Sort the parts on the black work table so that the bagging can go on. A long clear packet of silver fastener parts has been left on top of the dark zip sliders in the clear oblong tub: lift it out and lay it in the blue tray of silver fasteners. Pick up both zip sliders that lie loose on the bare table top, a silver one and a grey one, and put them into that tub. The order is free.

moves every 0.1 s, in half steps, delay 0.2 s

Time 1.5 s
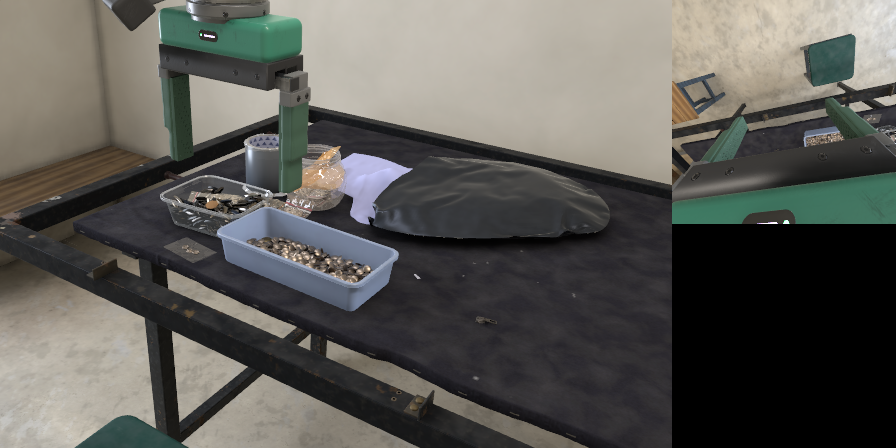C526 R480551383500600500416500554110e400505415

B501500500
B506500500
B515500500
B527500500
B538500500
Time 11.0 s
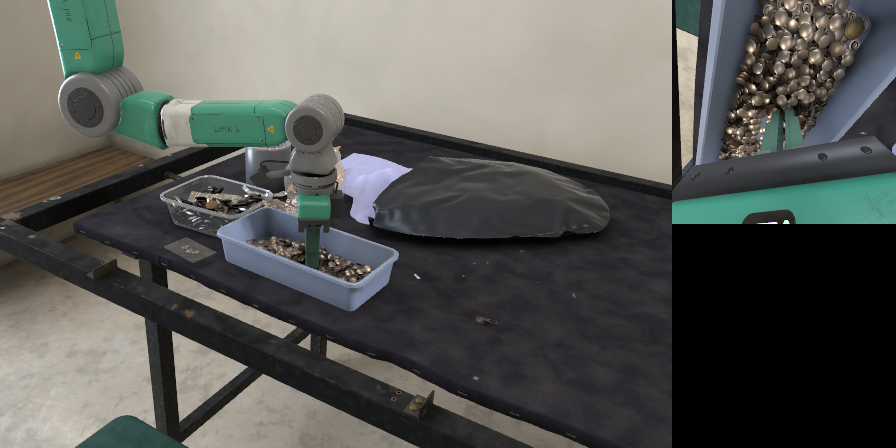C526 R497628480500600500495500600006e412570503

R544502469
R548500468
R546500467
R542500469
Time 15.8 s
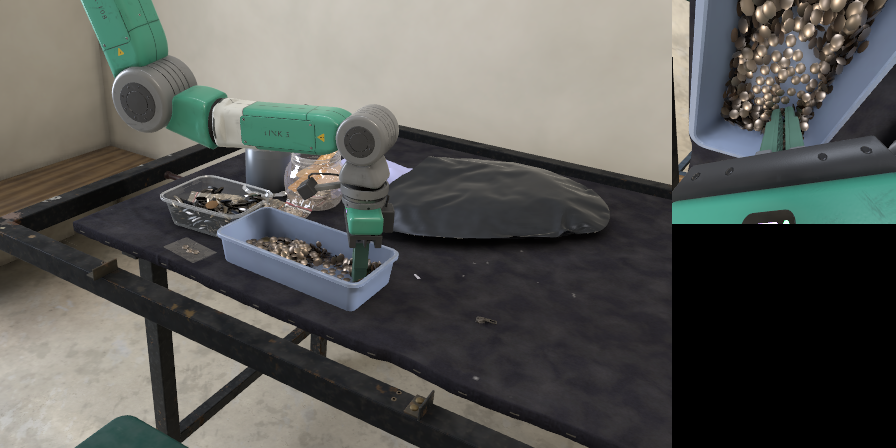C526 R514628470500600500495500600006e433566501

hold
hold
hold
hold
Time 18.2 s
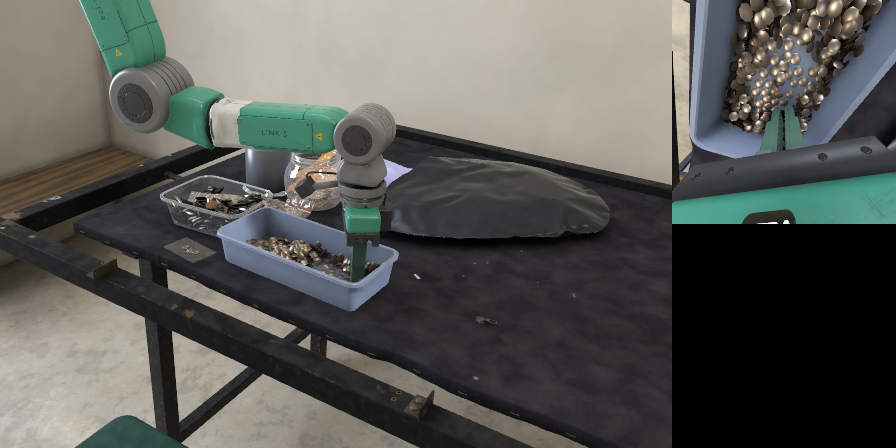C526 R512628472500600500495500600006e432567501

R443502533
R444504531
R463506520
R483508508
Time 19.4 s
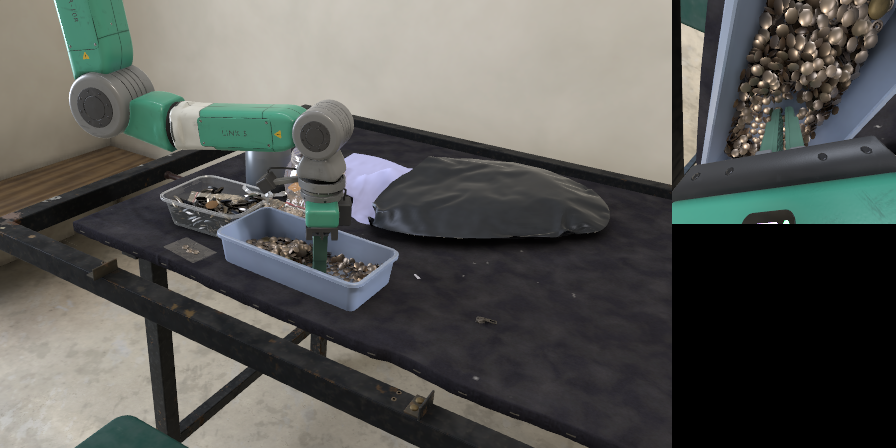C526 R499629476500600500495500600006e416570502

R547506465
R543506465
R517506462
R487506462
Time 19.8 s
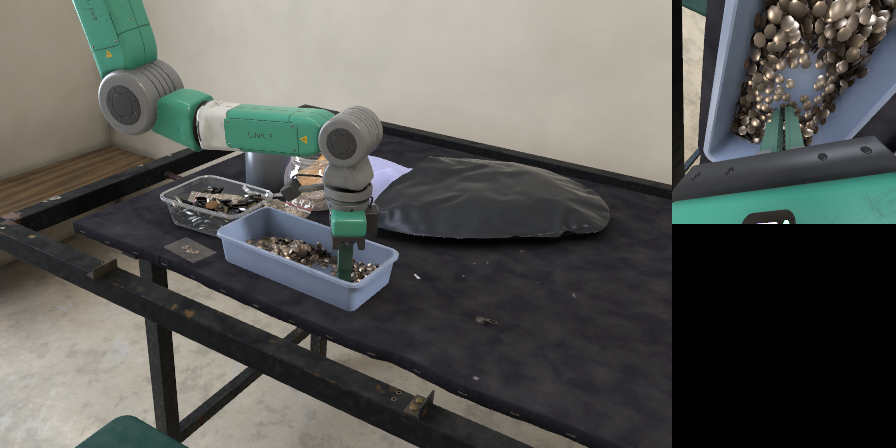C526 R509629468500600500495500600006e428568501

R462506485
R452506512
R450506530
R450506532
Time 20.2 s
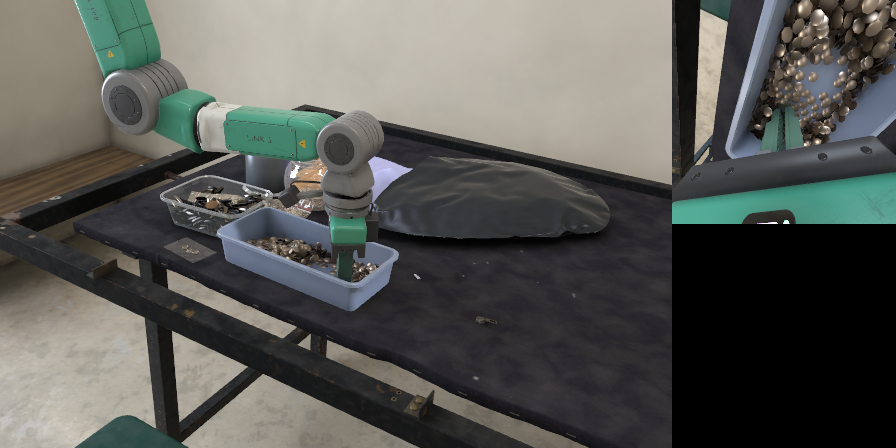C526 R507629464500600500495500600006e429568500

R450506532
R449506534
R449506534
R455506535
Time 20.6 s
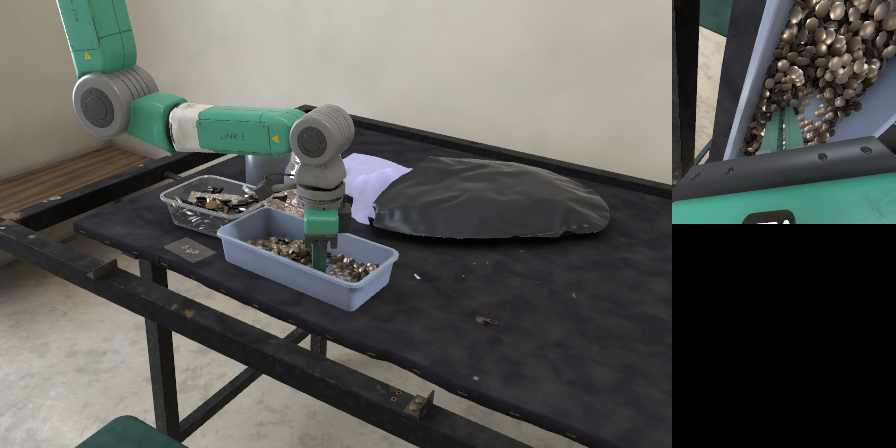C526 R497629470501600500495501600006e418570501

R478506534
R504506535
R520506537
R524506533
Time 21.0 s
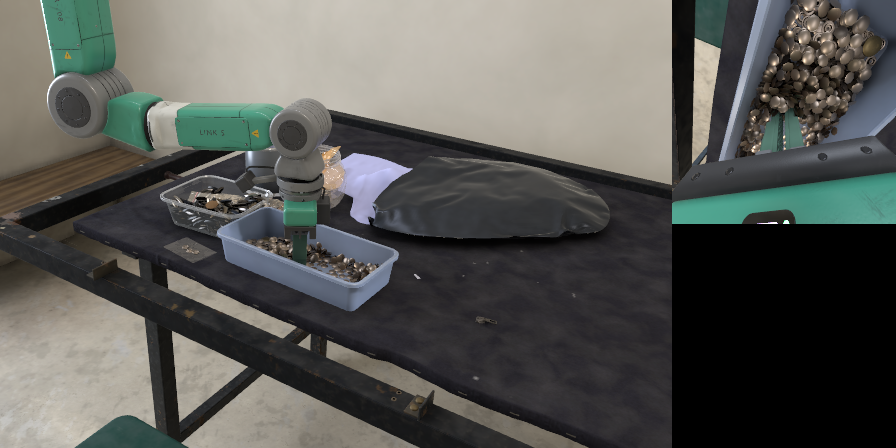C526 R491629476501600499495501600006e408571502

R531506510
R540506487
R548506470
R546506467
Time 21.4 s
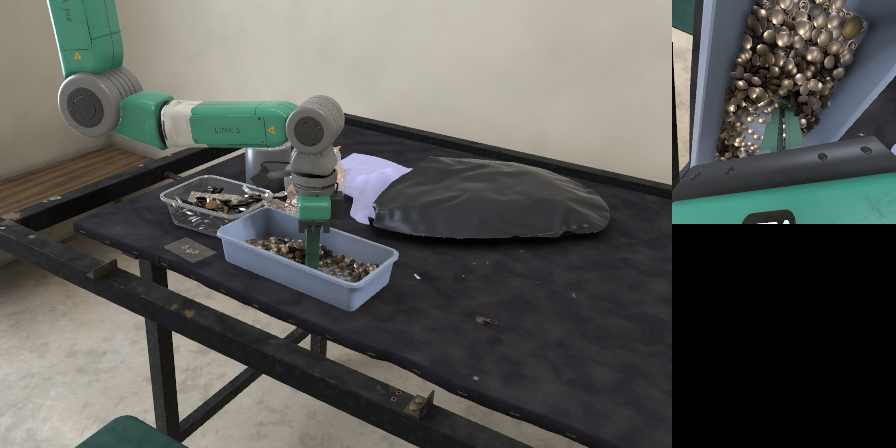C526 R497629481500600500495500600006e412571502

R546506467
R546506467
R547506465e556488487
R542502467
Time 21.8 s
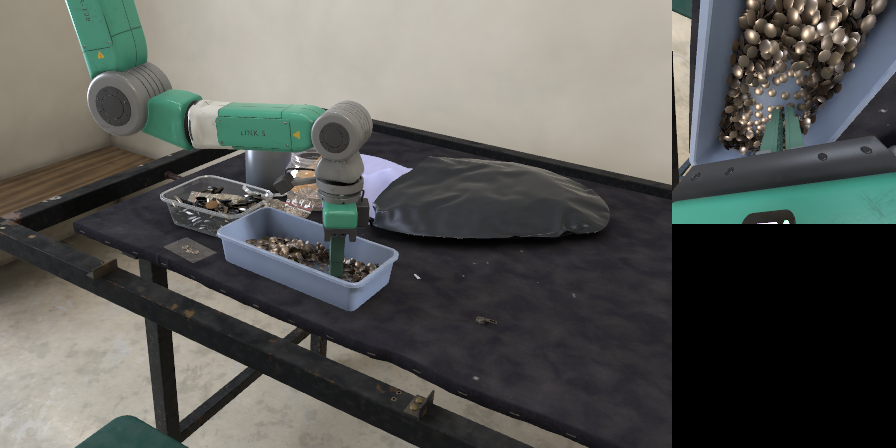C526 R506629474500600500495500600006e423569502

R519488476
R497468492
R473446503
R463434507
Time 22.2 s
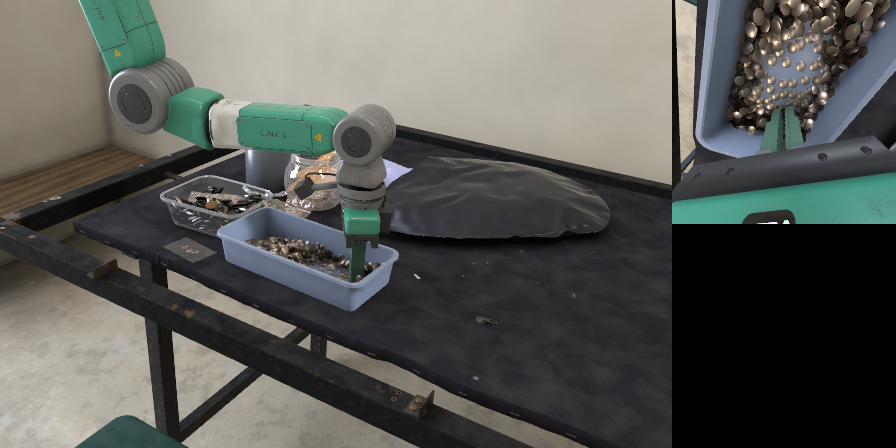C526 R513627469500600500495500600006e432567500

R456434511
R458444513
R471466508
R487486504
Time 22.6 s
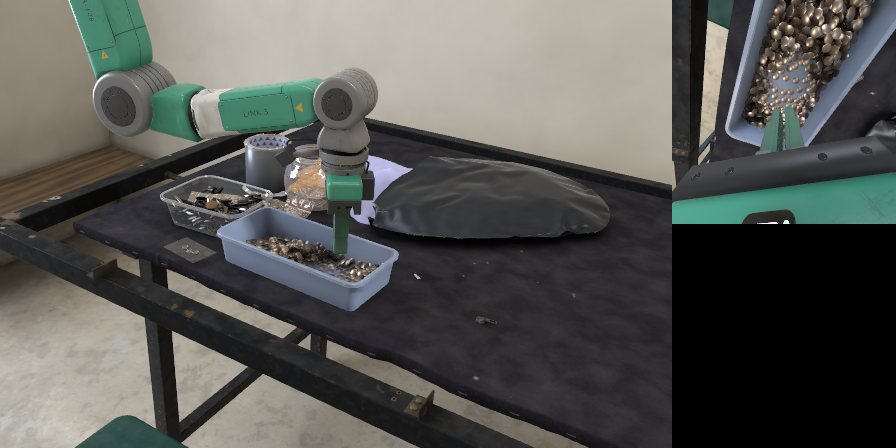C526 R505614471501600500495500600006e426569501

hold
hold
hold
hold
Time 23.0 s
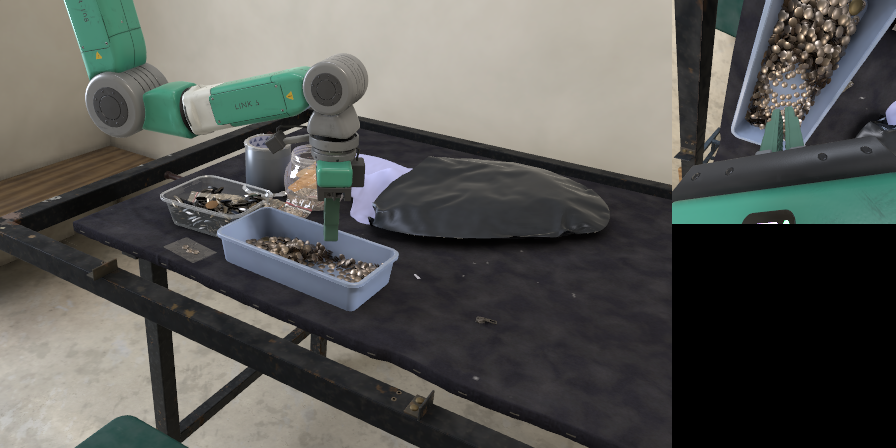C526 R502611472500600500495500600006e422569501

hold
hold
hold
hold
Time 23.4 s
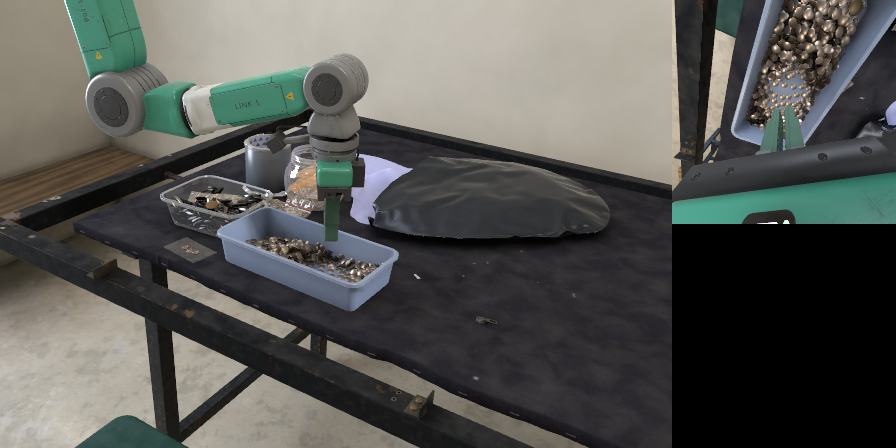C526 R502611472500600500495500600006e423569501

hold
R493530505500492500497
R487560508500484500500
R485572508500482502500
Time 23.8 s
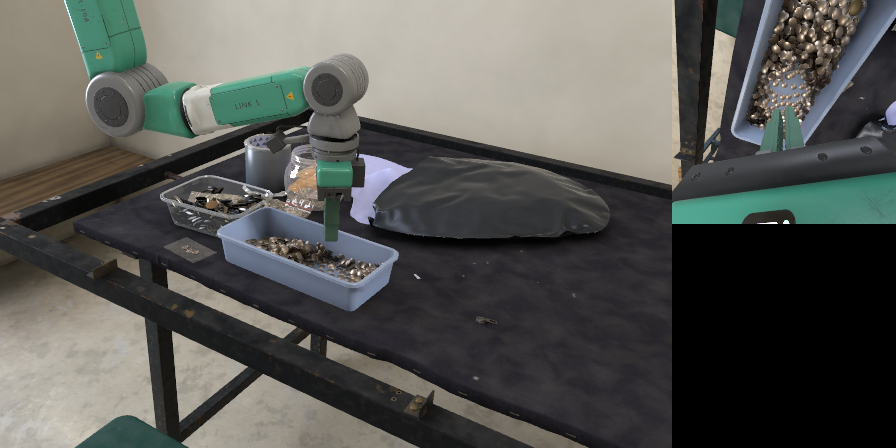C526 R502611472500600500495500600006e423569501

R493562505500484500500
R498548502500490500500
R498536502
R502522500
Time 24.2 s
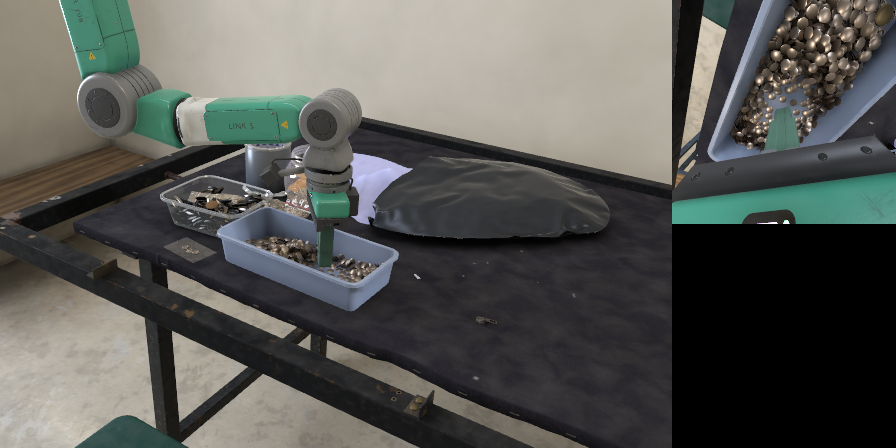C526 R500625473500600500483500598000e419570502

R504512500
R500506500
R494508499
hold
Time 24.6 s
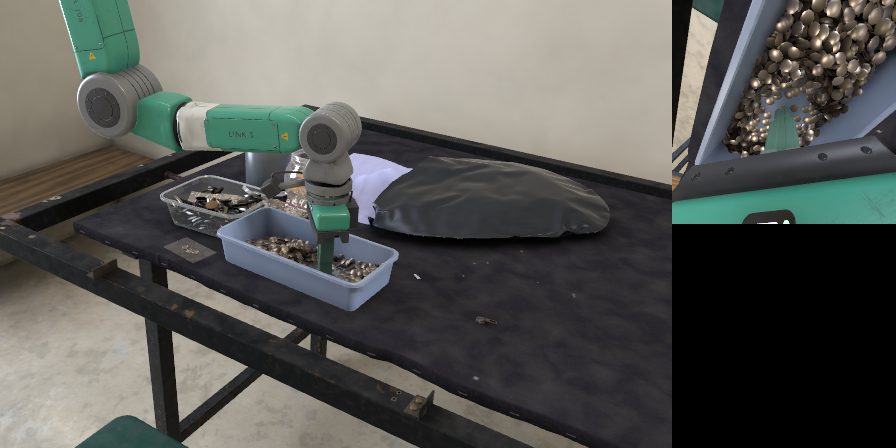C526 R501629473499600500482500598000e419570502

R496508500
hold
R498508502
hold
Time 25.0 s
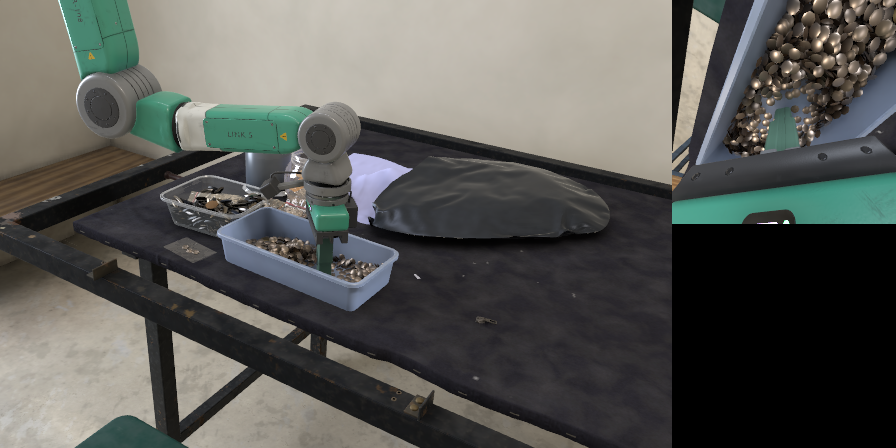C526 R501629473500600500482500598000e419570502

hold
hold
hold
hold
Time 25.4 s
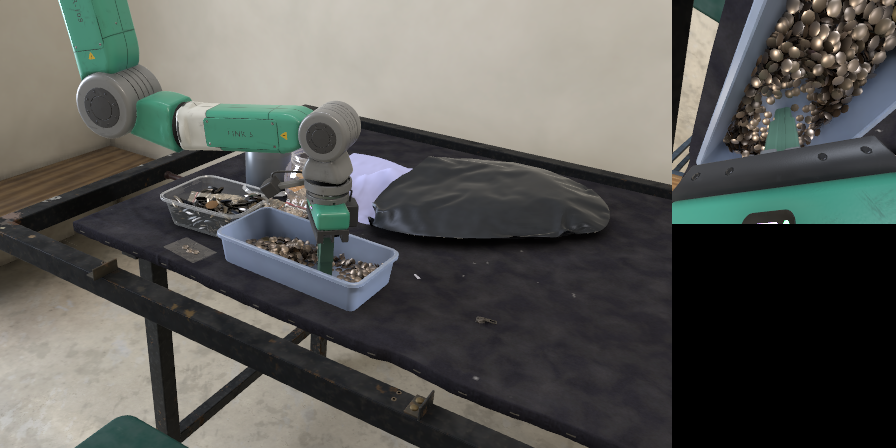C526 R501629473500600500482500598000e419570502

hold
hold
hold
hold
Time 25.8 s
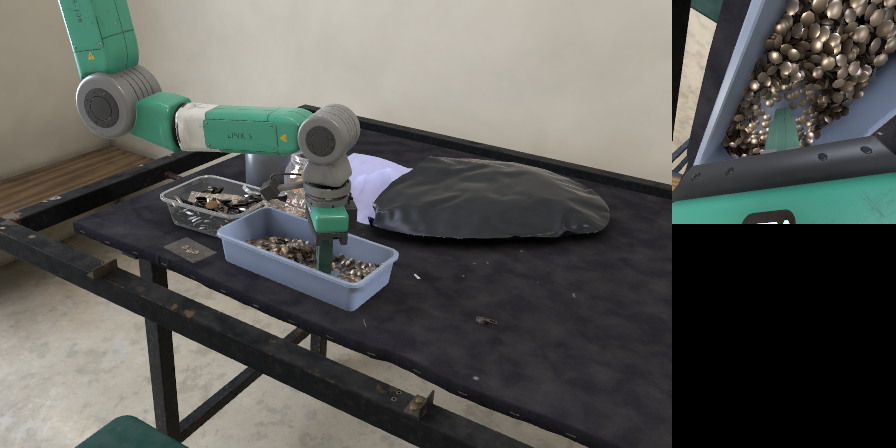C526 R500630473500600500482500598000e419570502

hold
hold
hold
hold
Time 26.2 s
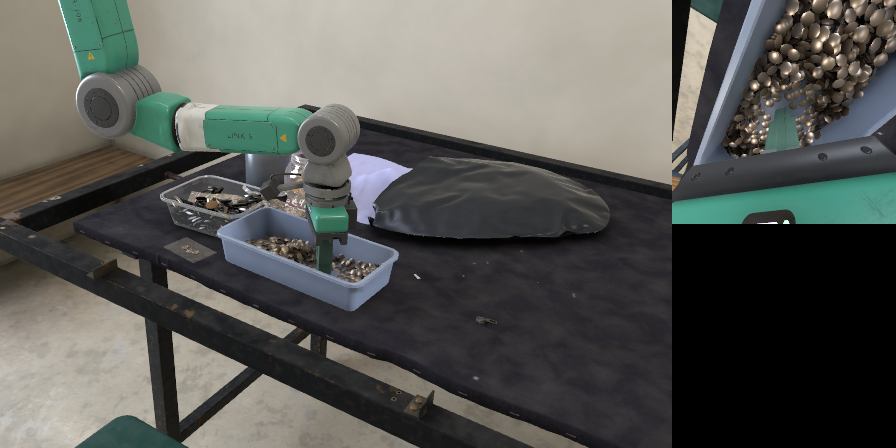C526 R500630473500600500482500598000e419570502

hold
hold
hold
hold
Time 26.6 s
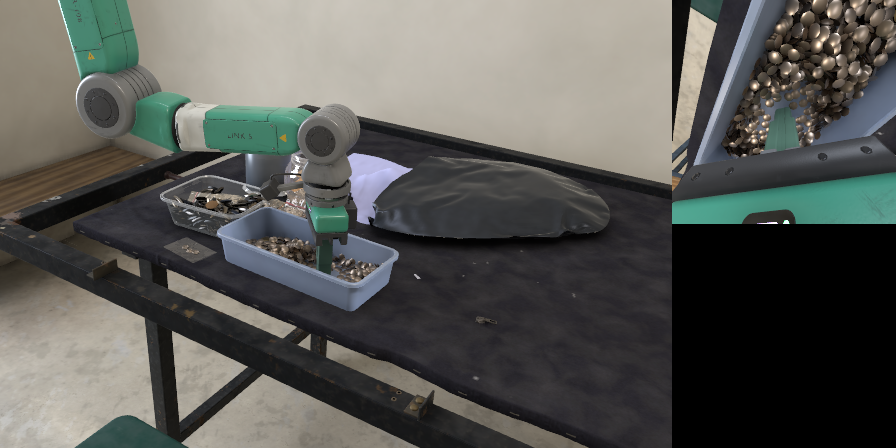C526 R500630473500600500482500598000e419570502

hold
hold
hold
hold
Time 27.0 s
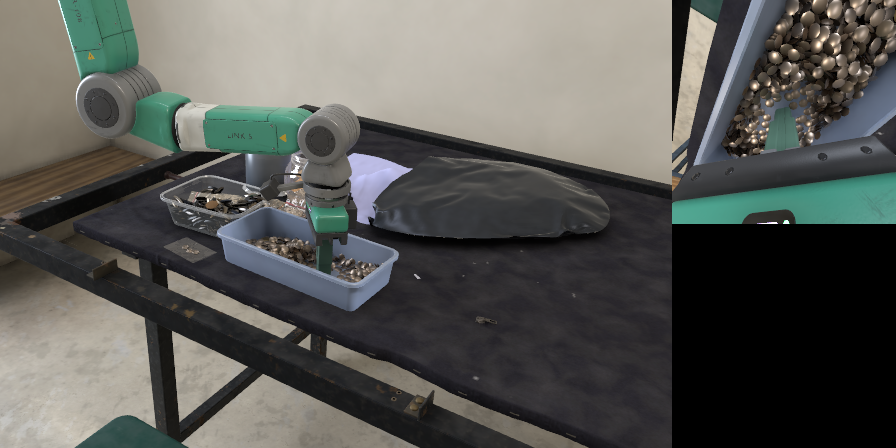C526 R500630473500600500482500598000e419570502

hold
hold
hold
hold
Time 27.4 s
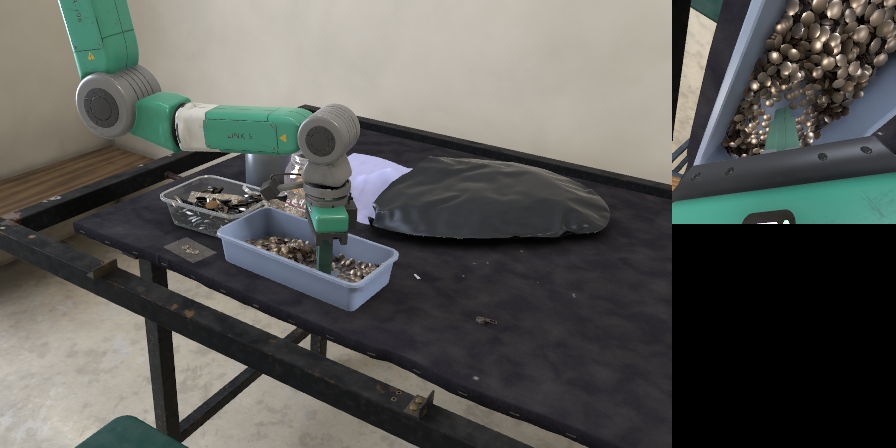C526 R500630473500600500482500598000e419570502

hold
hold
hold
hold
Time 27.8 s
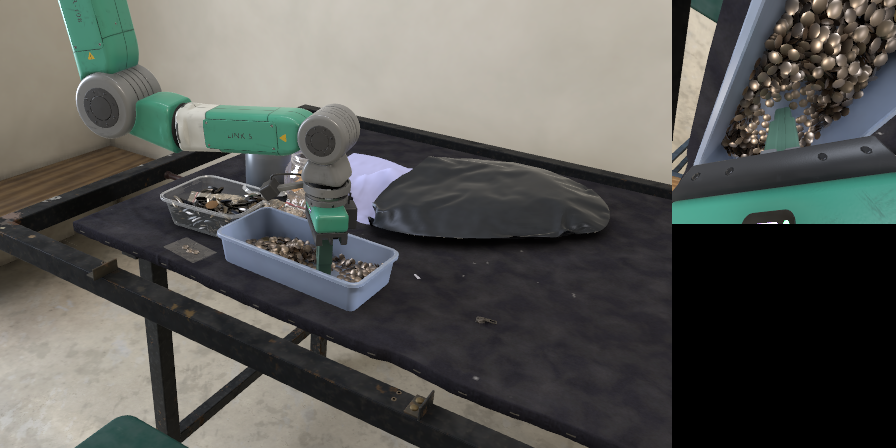C526 R500630473500600500482500598000e419570502

hold
hold
hold
hold
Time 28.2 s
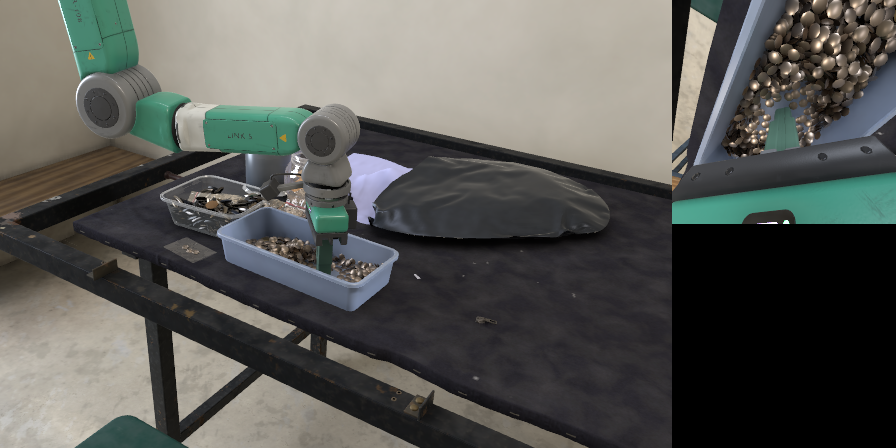C526 R500630473500600500482500598000e419570502

hold
hold
hold
hold
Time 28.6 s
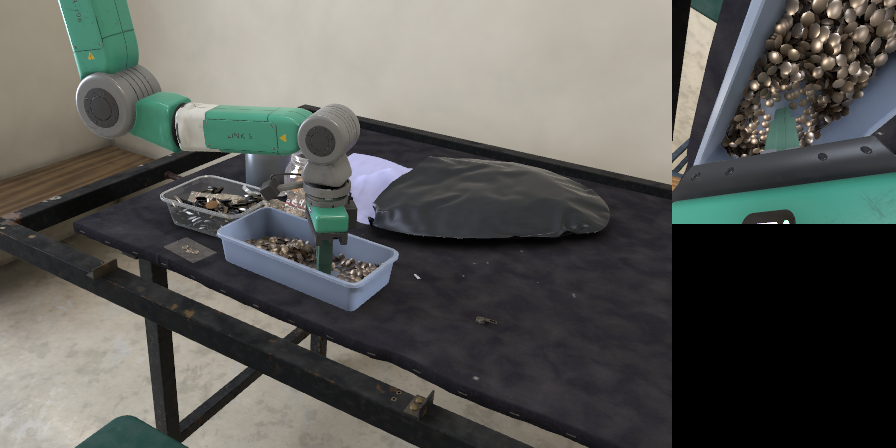C526 R500630473500600500482500598000e419570502

hold
hold
R500498498495500491500
R502494498490500485500
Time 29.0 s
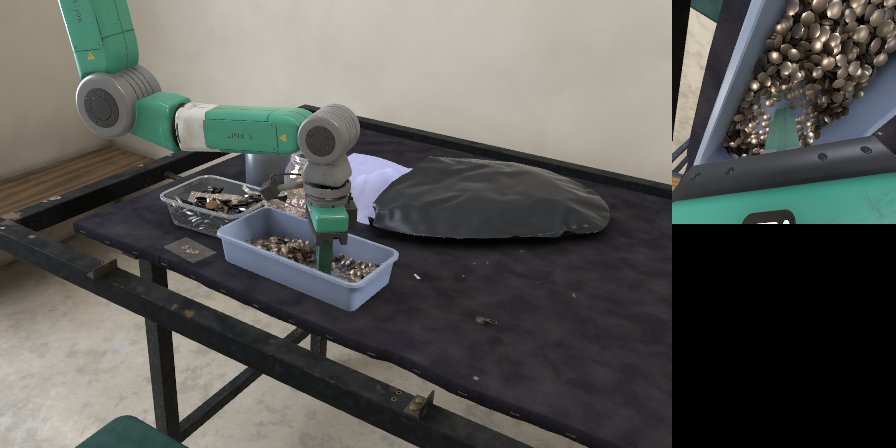C526 R500630473500600500482500598000e419570502

R500496500486500480500
R502498500486500480500
R491500505492500487500
R482500512
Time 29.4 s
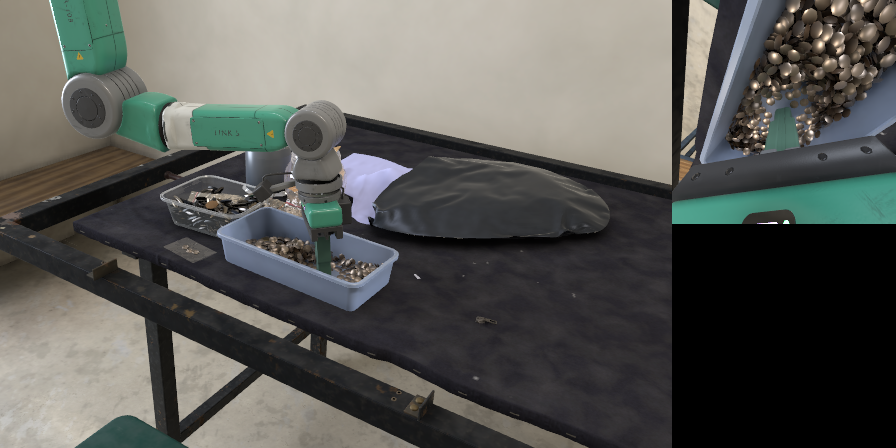C526 R501629473510599493483509598000e413571502

R480502516505500507500
R478502515510500515500
R480502514514500520500
R478502513514500520500
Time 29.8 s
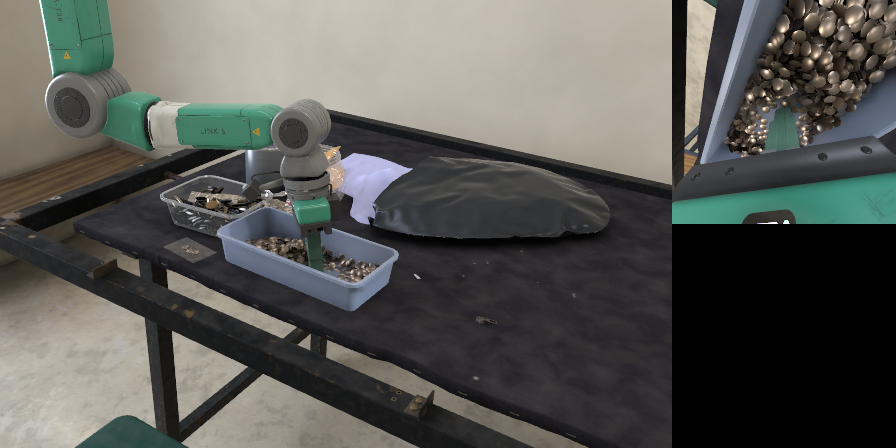C526 R497629475511599493483509598000e407571503

R480502514510500513500
R487502510
R502502498
R526500483
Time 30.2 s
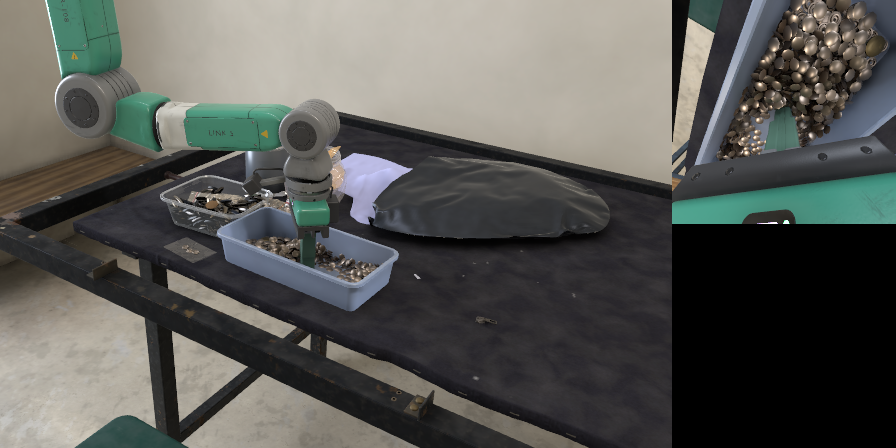C526 R493629478500600500482500598000e410571502

R542500471
R544500469
R540500473
R540500473
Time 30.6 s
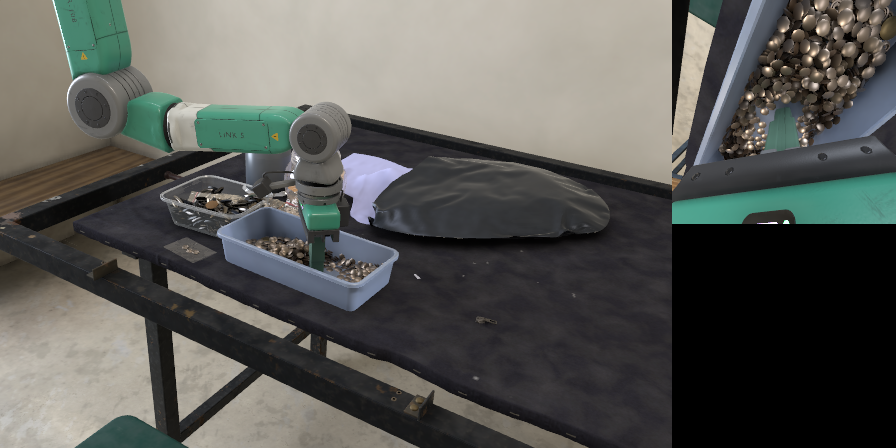C526 R498630474500600501482499598000e415570502

R542500471
R538500470
R520500472
R497500477
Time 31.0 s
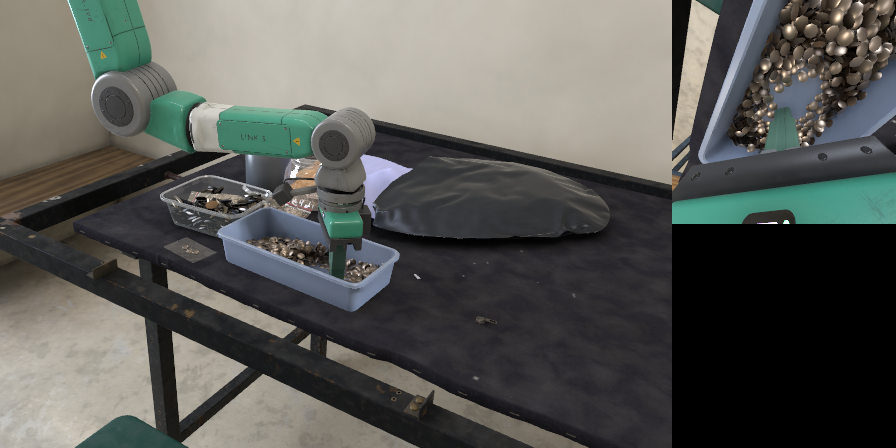C526 R506629469500600501482499598000e425569501

R474502497
R464500516
R460500527
R458500529
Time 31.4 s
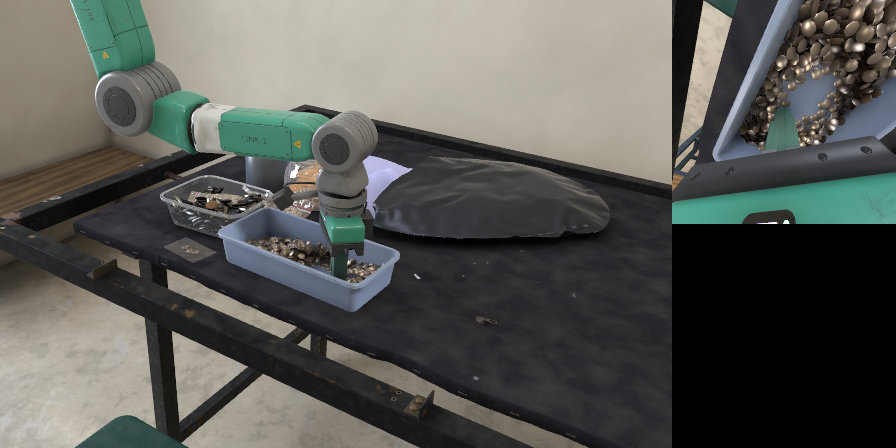C526 R505630466500600500482500598000e427568500

R458502527
R458502527
R458500529
R462502528
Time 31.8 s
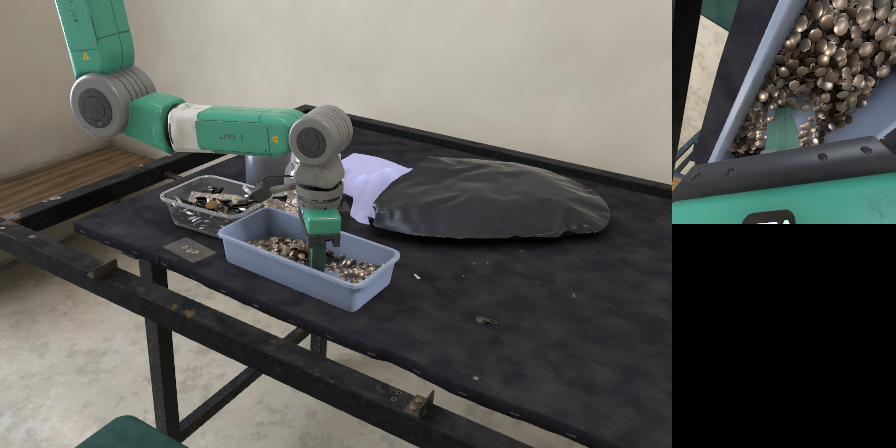C526 R497630472500600500482500598000e417570502

R481502526
R503500525
R517500528
R519500523
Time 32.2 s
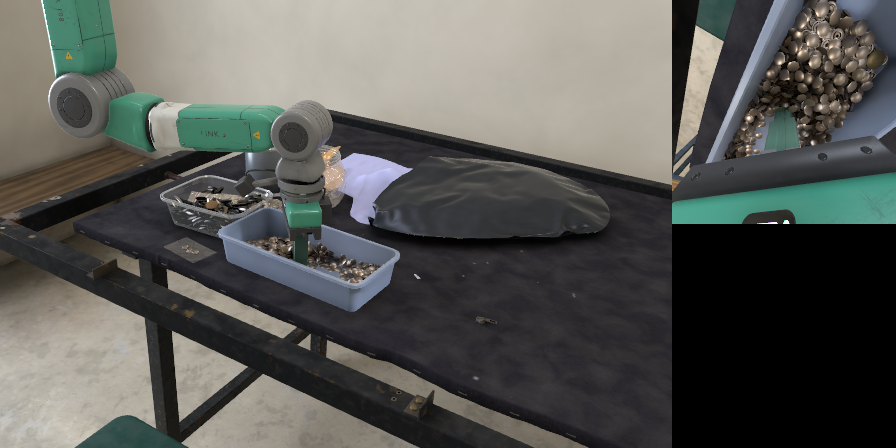C526 R491630477500600500482500598000e408571502

R526500503
R534500484
R544500473
R544500471
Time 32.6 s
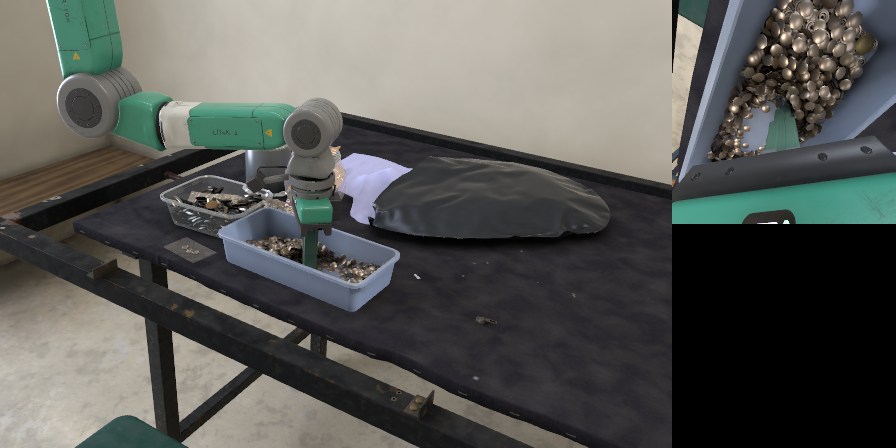C526 R496630480500600500482500598000e411571502

R542500471
R542500471
R542500471
R542500471
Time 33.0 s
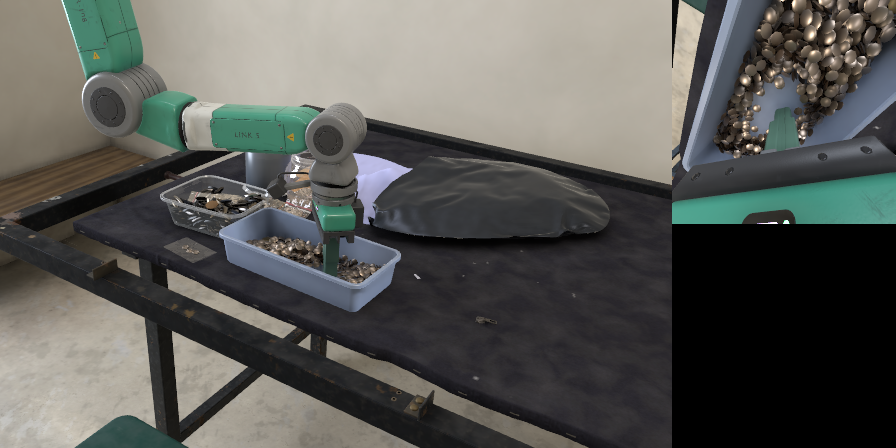C526 R503630475500600501482499598000e421570502

R527500481
hold
hold
hold
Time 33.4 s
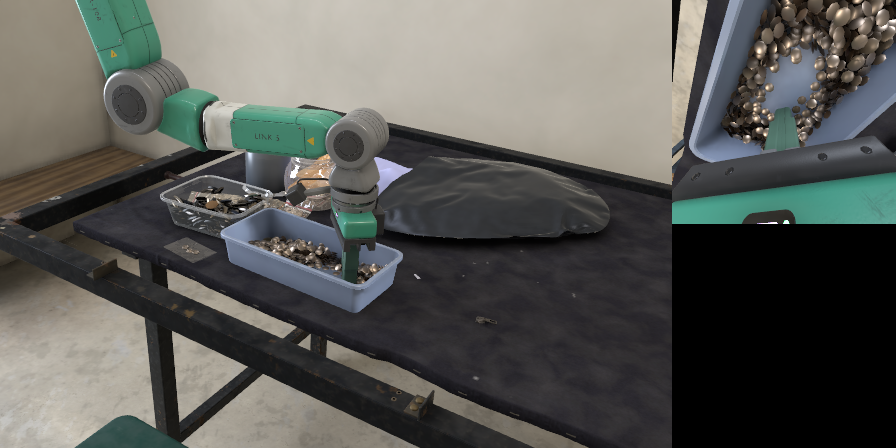C526 R510630470500600501482499598000e430568501

hold
hold
hold
hold
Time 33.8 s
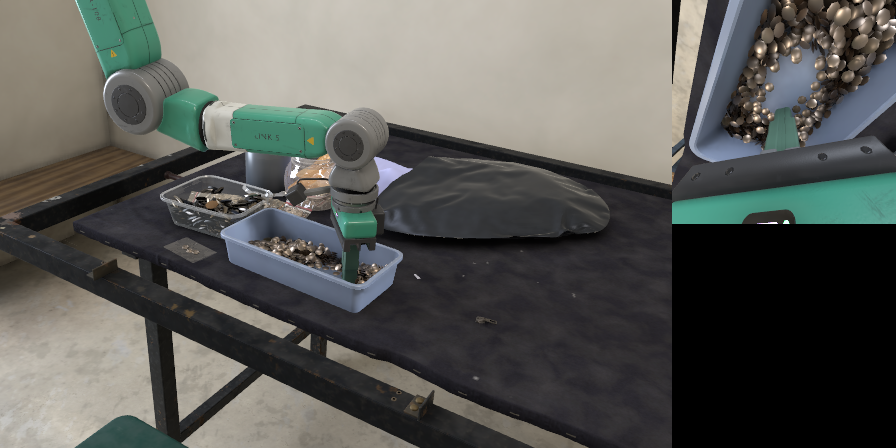C526 R510630470500600500482500598000e430568501

hold
hold
hold
R511500495
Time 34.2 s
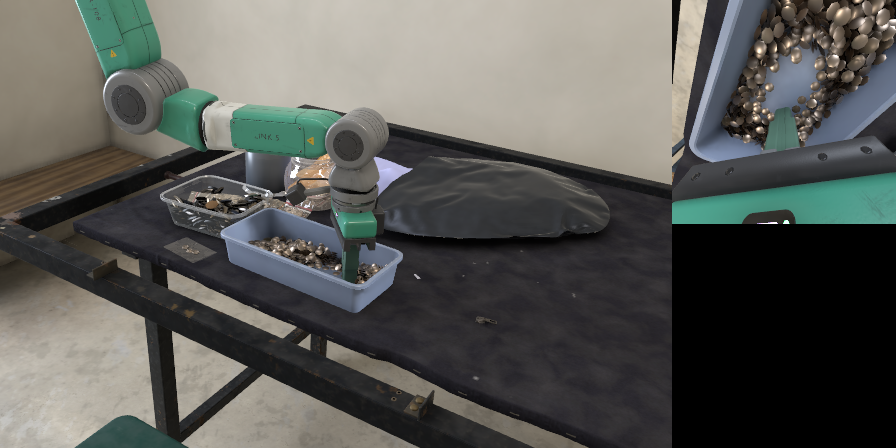C526 R510630470500600500482500598000e430568501

R517500492
R501498488
R474500485
R473502472
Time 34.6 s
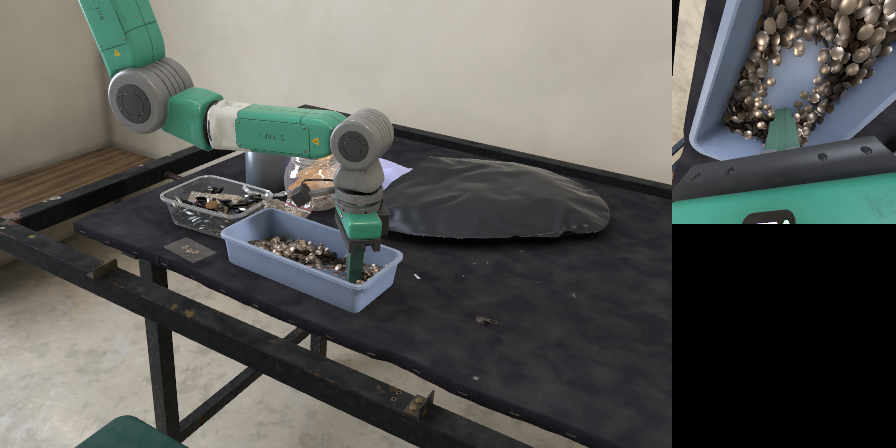C526 R512629469500600500482500598000e432567501

R491502463
R494500485
R480500518
R467502536
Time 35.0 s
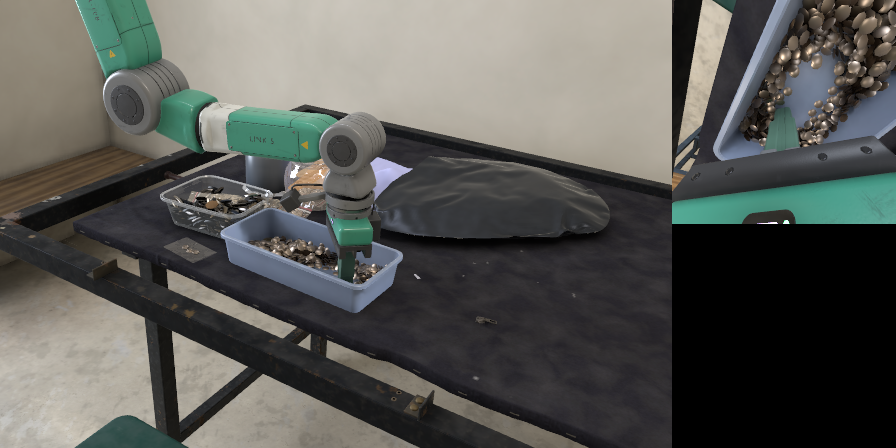C526 R509629463500600501482499598000e430567500

R470500531
R471500525
R469500526
R469500526
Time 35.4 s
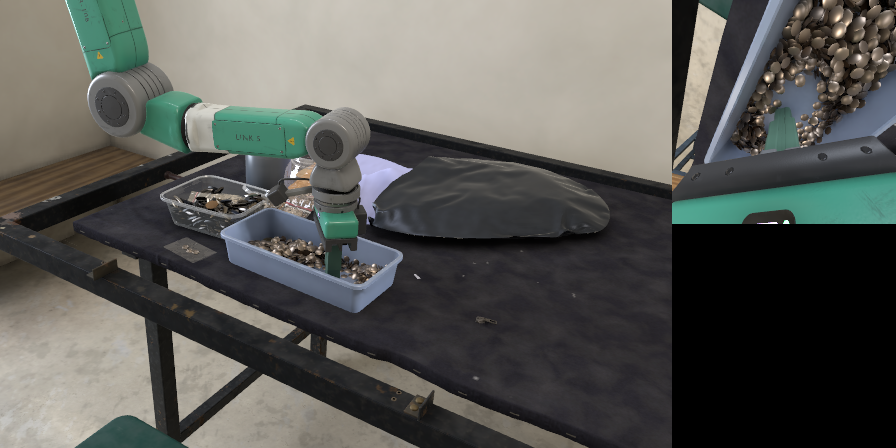C526 R503629469500600500482500598000e423569501

R469500522
R466502516
R463502509
R459500503
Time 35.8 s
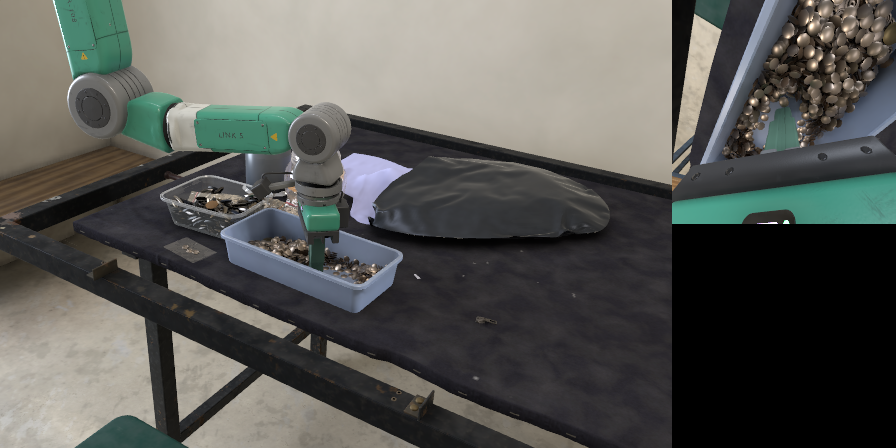C526 R497629474500600500482500598000e415570502

R465500504
R489500505
R517502506
R533500508
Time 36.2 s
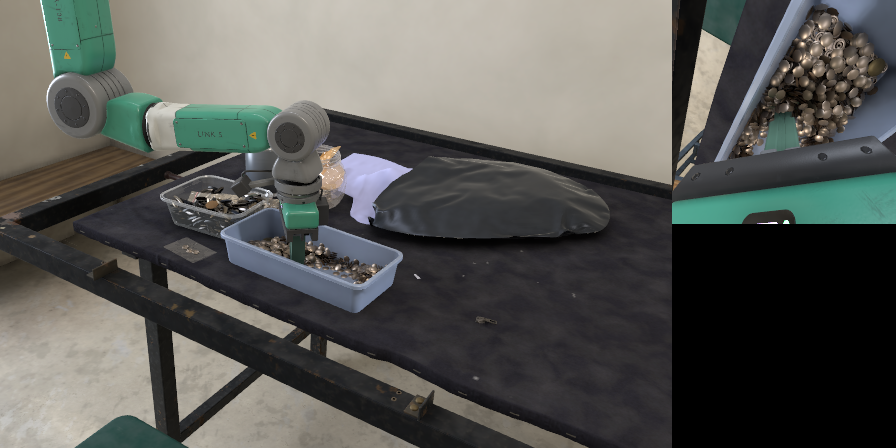C526 R490629475500600500482500598000e408571502

R531500510
R516500518
R503500527
R492500531
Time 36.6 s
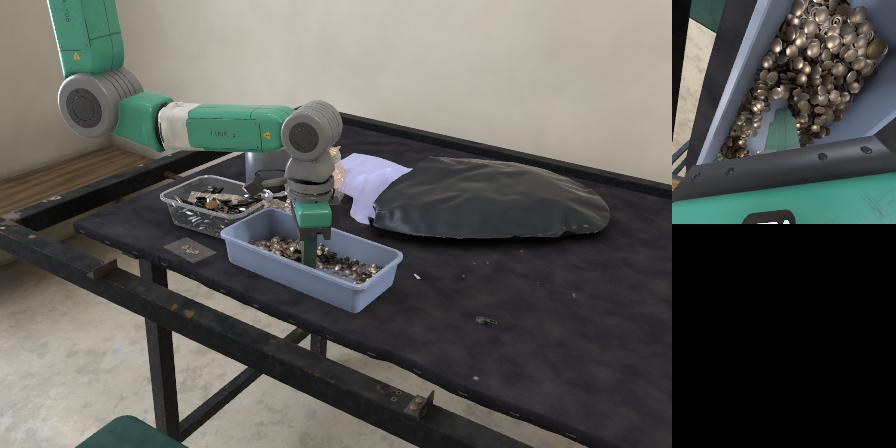C526 R495630477500600500482500598000e412571502

R490498529
R496492514
R500486498
R501488492
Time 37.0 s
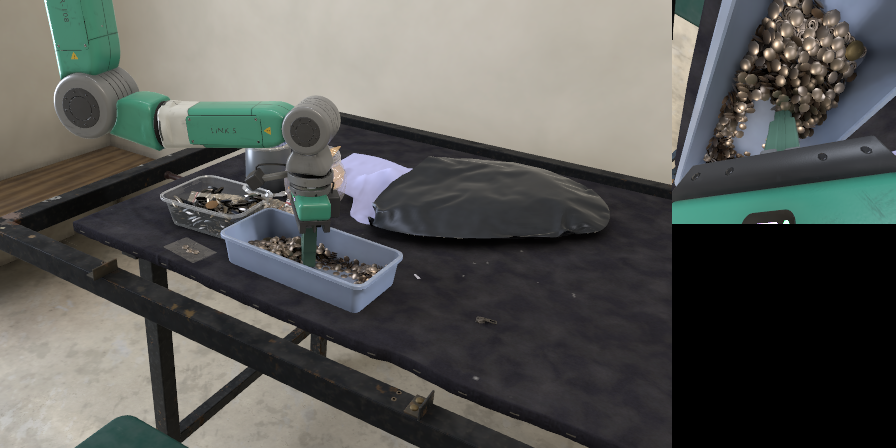C526 R494629482500600500482500598000e410571503

R501494494
hold
hold
hold
